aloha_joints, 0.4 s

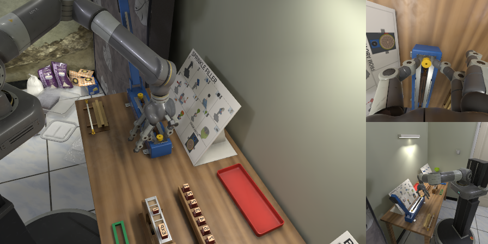R joints -17 82 -71 115 67 82 96, 437 -290 98, 0 0 -100, -81 58 0, 29, tips 0 -28 176, 30 100 175, 0 24 178, -30 102 174. Torso joints 866. Base. Camera -217 -700 868, 67 32 -67, 48 -88 6
[-0.302, 1.428, -1.236, 2.003, 1.164, 1.431, 1.675, 0.19, 0.000, -0.028, 0.176, 0.030, 0.100, 0.175, 0.000, 0.024, 0.178, -0.030, 0.102, 0.174, 0.866, 0.000, 0.000, 0.000]

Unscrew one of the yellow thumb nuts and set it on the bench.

[-0.327, 1.495, -1.292, 2.004, 1.168, 1.532, 2.261, 0.20, 0.000, -0.028, 0.176, 0.030, 0.123, 0.158, 0.000, 0.026, 0.178, -0.030, 0.122, 0.159, 0.862, 0.000, 0.000, 0.000]
